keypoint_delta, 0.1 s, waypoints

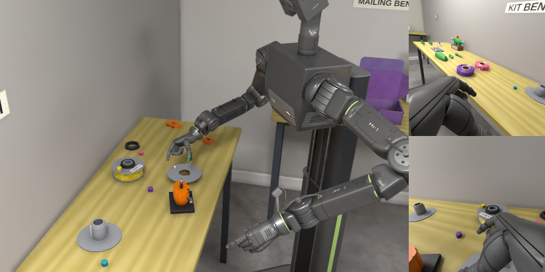R -87 905 1542, -13 70 -70, -98 -1 18, 46, tips 13 -1 104, 13 79 106, 5 37 61, -8 34 53, -19 34 48. L 111 839 997, -60 64 48, 62 0 78, 50, tips 13 3 105, 13 -82 105, 5 -37 62, -8 -34 55, -18 -32 50. Base. Camera 1000, 1 46 89, 100 -2 0

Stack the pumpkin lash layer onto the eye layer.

R522509584440498495449499543t500500500i500500500m500500500r500500503l501499502 L500500500502500504497501497i500500500m500500500r500500500l500500500 B500500500
